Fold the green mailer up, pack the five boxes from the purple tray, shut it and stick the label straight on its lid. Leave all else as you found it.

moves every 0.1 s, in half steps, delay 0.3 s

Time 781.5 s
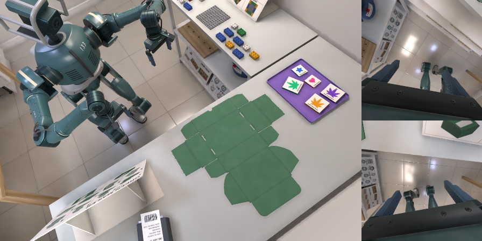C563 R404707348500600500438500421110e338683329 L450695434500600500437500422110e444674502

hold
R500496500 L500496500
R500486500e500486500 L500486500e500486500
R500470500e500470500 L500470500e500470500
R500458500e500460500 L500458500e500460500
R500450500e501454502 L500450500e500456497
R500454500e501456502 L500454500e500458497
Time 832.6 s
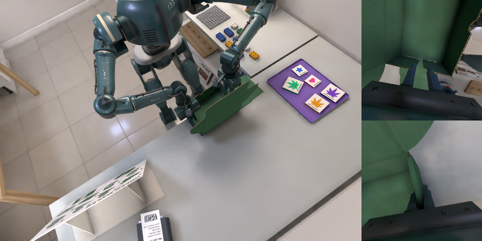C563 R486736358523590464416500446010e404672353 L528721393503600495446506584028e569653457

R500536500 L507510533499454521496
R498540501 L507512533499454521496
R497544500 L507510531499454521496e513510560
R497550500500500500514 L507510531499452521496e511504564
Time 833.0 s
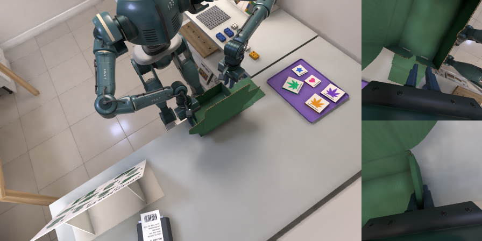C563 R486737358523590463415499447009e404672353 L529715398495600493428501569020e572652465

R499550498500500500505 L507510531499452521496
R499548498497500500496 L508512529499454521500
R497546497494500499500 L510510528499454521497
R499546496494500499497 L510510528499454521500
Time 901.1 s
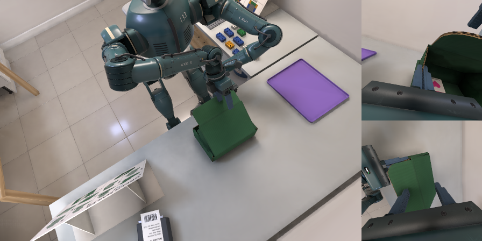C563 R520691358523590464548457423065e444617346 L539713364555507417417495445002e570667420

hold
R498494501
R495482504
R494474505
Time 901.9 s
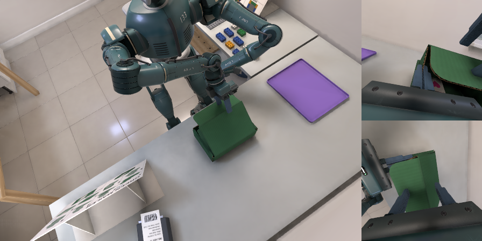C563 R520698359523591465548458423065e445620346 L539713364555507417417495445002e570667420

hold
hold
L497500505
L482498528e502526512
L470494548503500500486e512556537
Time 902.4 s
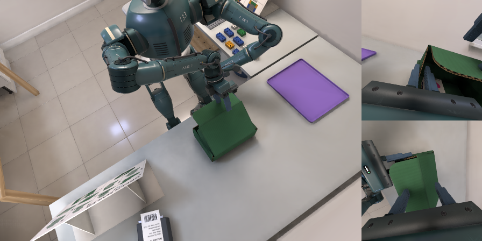C563 R519696359523591464548458423066e445619346 L539713364555507417417494445014e570667420

L487486547515502503500e531540563
L511476535530502509500e547502576
L527470527540504511500e550468580
L535468520546506512500
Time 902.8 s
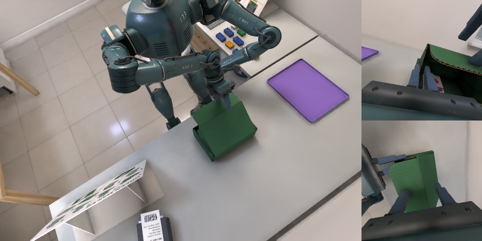C563 R519696359523591464548458423066e445619346 L535712369555508417417495445008e571673424

L541474500545508514500
L546482478544510518500
L554486461542512523500
L555490450540512524500
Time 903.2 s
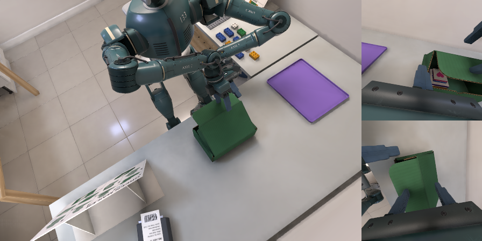C563 R519696359523591464548458423066e445618346 L540706376551536422415505447000e582667441

L547494441539516525500
L538498435536520525500e495462488
L518508428529526526500e492474468
L498518419523532525500
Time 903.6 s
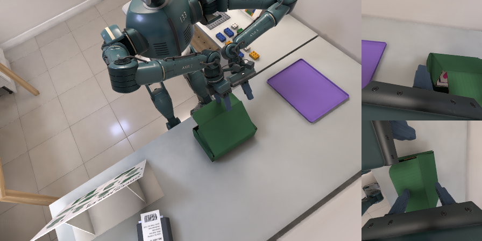C563 R519696359523591464548458423066e445619346 L551703368536566435410507457000e587652453

L487524412519536526500
L480530410516538526500
L479534414515538524500
L475538422515538524500
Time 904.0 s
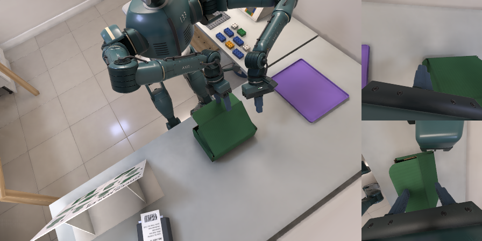C563 R519696359523591464548458423066e445619346 L555704352510585448403497476000e585647447

L466552445508538525500
L456566469502536524500
L455572483501534523500
L457568486499532521500
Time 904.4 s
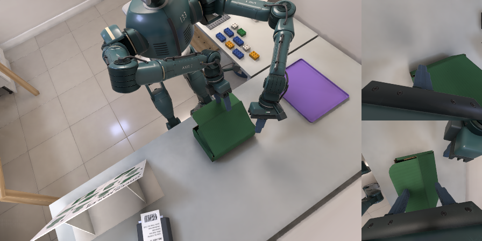C563 R519696359523591464548458423066e445618346 L551710332479589460402478503000e577654428

L474542493499520514500
L490514500
hold
hold
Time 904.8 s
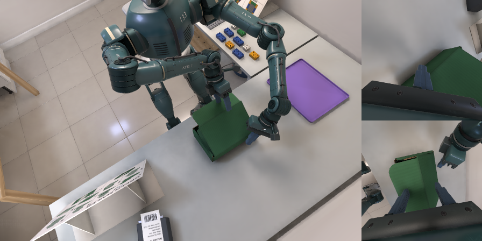C563 R519696359523591464548458423066e445618346 L541724326453583469412461527000e568668418

hold
R504518492 L494502508
R507536484 L487504516
R511544478503500503500 L490504513
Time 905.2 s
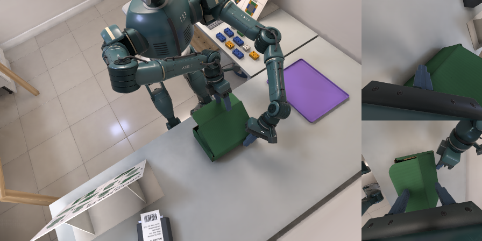C563 R519696359523591464548458423066e445619346 L540726326451582470414459530000e567670418

R514542476507500505500
R517540473512500508500
R515538475516500510500
R507542486519500510500e508536491
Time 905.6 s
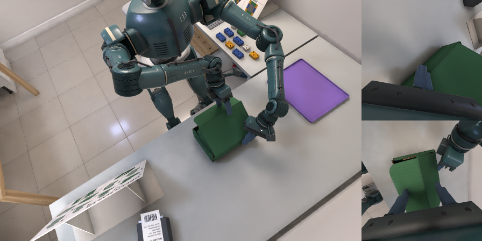C563 R521701357522591466549460423067e446622345 L539726328451582469413460530000e569670420

R500546500520500512500e511534494
R493548511519500513500
R490546513517500512500 L498504504
R492538512520500512500 L515496509
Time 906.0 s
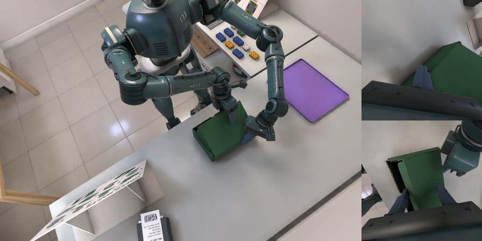C563 R523710353514597478552474418066e448631342 L539726328451582469414460530000e569670420

R495534507524500514500 L535488515
R496528501523502515500 L550482516e517484514
R497526500520502515500 L544484513
R497520500515500509507 L526492507
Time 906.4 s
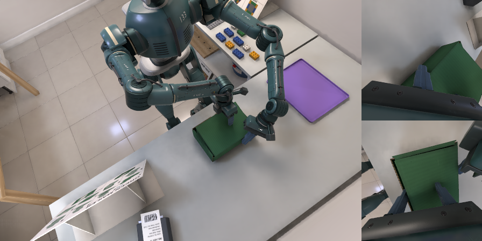C563 R521718356505600492554491416067e450638341 L540726329451582470414460530000e569670420

L510498502
R498504501503500503514
hold
R500502500500502500492
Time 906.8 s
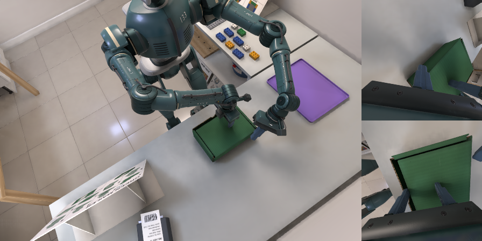C563 R521722356497600505554505416066e452644341 L548723332451582470414459530000e572668423

hold
L499500498
hold
hold
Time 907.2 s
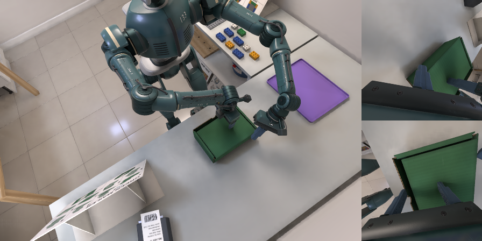C563 R521722356497600505553506416074e452645341 L549722332451582470414459530000e572668424

R498464501 L506462498486510486500
R496430501500500500460e487458500 L508426494472520472500
R483424498501500494460e467452491 L501422489465522467500
R463438496502498490460e442460480 L487444485466522468500
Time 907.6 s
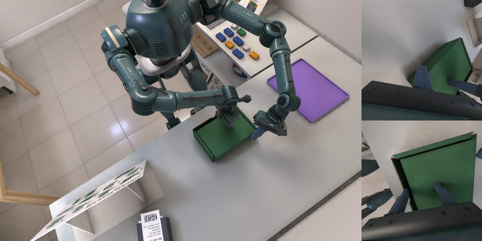C563 R521722356497600506553507415066e452645341 L549722332452582469414461532000e572668423

R437458490504498483460 L472464479466522468500
R416472486504500476460 L460478473466522468500
R406476487502500475461 L456484472466522468500
R406478489504498473500e354498483 L453486471465522467500e499486493
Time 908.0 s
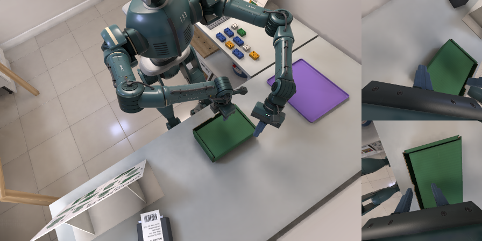C563 R515707356502600506554504416043e444635339 L548707329466582454415494552000e577660429

R406478489504498473500 L453486471465522467500
R405478488502500475500 L452484473466524468500
R405478488502500475500 L449488469466524468500
R411480490504498476500 L446492466466522468528
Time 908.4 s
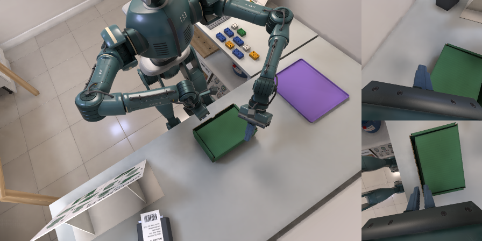C563 R494701353523597509554495416007e414634332 L538703323477575438428530562000e577657428

R445488493503498485500 L441496463466522468500
L440500459466522468500
L440504456465522467500
L436506454465522467500e461540462
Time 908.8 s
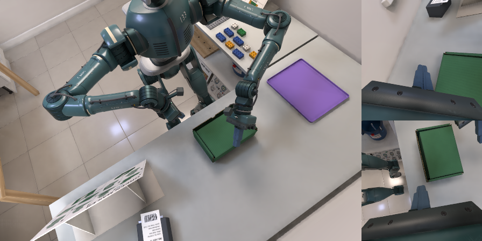C563 R475696351541591511553486416000e380640339 L526701316482562423451562561004e574658424

L431504453465522467500
L428506453465522467500
L431508453466522468500
L436506457467520470500
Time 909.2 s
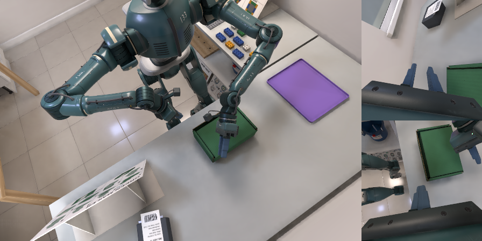C563 R474696351541590511553486416000e377641340 L512701306481544412479586547028e567665416

L461504475479512481500
L488502492
hold
hold
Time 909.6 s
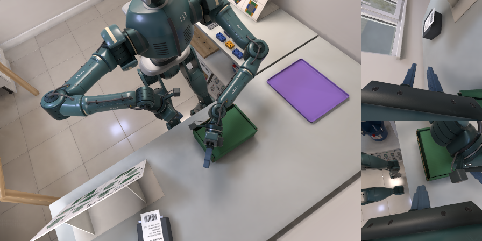C563 R474696351541590511553486416000e377641340 L497703296475527407506596526028e555676409

hold
hold
hold
R500498500 L503500500
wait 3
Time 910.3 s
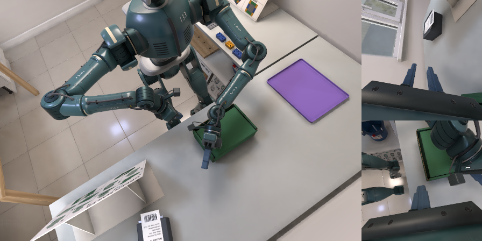C563 R474696351541590511553486416000e377641340 L497703296475526407507597525028e553678408

B499499500
B499495500
R497500500 B500489500
L499500498 B500483500
B500478500
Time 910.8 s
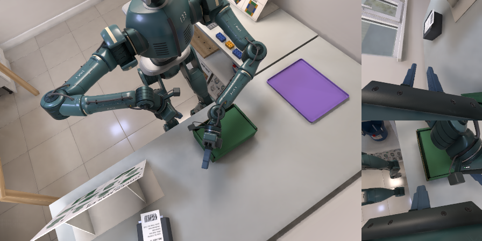C563 R474696351541590511553486416000e376641340 L497703296475526407506597525028e553678409

B500474500
R500500500 B500470501
B500468501
B500466500
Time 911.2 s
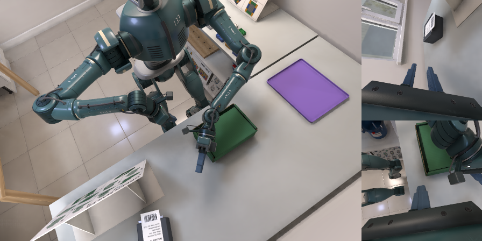C563 R467696346541590511553486416000e370641337 L490703292475526407506597525028e548678405

B500465500
B500466501
B500467501
B500469500
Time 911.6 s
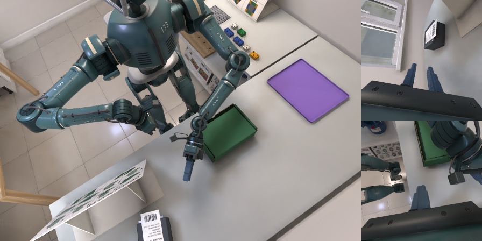C563 R455696339541590511553486416000e358641329 L477703284475526407506597525028e536678398

B500472500
B500476500
B500480500
B500485500
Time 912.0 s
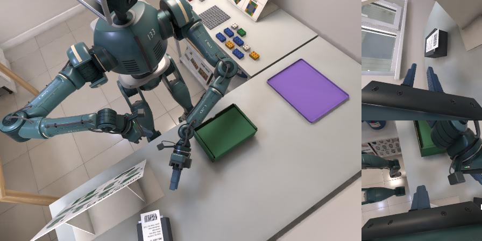C563 R442696331541590511553486417000e346641321 L465703276475526407507597525028e523678390

B500491500
hold
hold
hold
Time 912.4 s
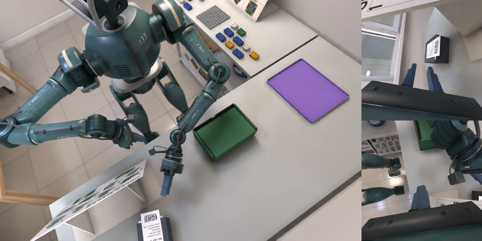C563 R435696327541590511553486417000e338641316 L458703272475526407507597525028e515678385

hold
hold
Le501488494
Le504470492
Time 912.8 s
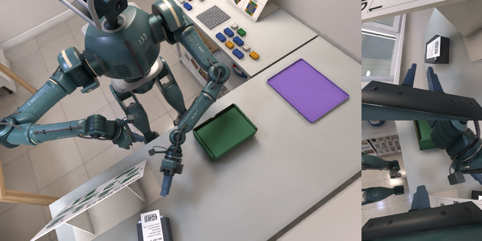C563 R435696327541590511553486417000e338641316 L458703272475526407506597525028e515678385

Le503458487
Le500452484
L500502500e497450484
Le494452487
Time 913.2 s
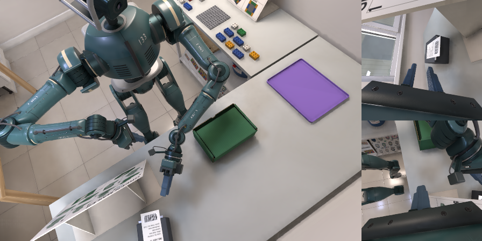C563 R435696327541590511553486417000e338641316 L458703272475526407506597525028e515675384

L503500500e491452486
Le487452485
L500502500503500500500e486454486
L500500500e485462489
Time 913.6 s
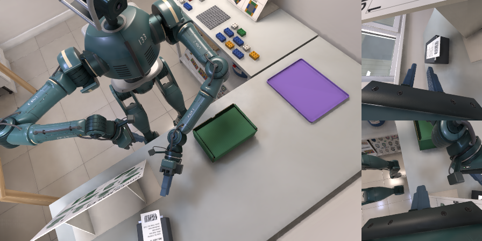C563 R435696327541590511553486417000e338641316 L458703272475525406506597524028e514665381

hold
hold
hold
hold
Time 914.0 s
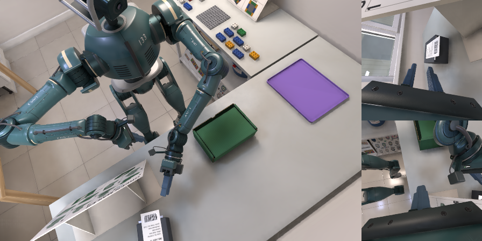C563 R435696326541590511553486417000e338642316 L458702272475526407506597525028e512655378

L485526494495500504500
L469552487492498509500
L463564484492498509500
L463560484492498509500e456586497
